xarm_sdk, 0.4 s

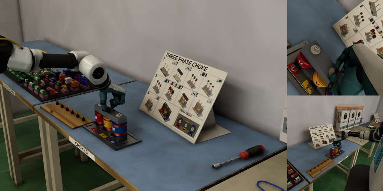R 389 -631 101, -1 -1 -100, 100 0 -1, 4, tips 18 34 106, 18 61 108, 6 44 74, -10 41 65, -21 40 59. Base. Camera -654 -1461 663, 78 51 -35, 54 -84 -1
arm.set_servo_cartesian([389.1, -630.6, 100.6, -179.7, 0.3, 90.1])
arm.set_gripper_position(32)
arm.move_thumb(17.7, 33.7, 106.5)
arm.move_index(18.3, 61.0, 107.9)
arm.move_middle(6.2, 43.5, 73.6)
arm.move_ring(-9.8, 40.5, 65.5)
arm.move_little(-21.0, 39.5, 59.1)
base.move(0.0, 0.0, 0.0)

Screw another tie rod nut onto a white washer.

arm.set_servo_cartesian([390.2, -629.6, 101.2, -179.8, 0.2, 111.6])
arm.move_thumb(17.6, 33.0, 106.4)
arm.move_index(18.3, 60.3, 107.6)
arm.move_middle(6.1, 43.4, 74.2)
arm.move_ring(-9.9, 40.5, 64.6)
arm.move_little(-20.8, 39.5, 59.2)
base.move(0.0, 0.1, 0.0)
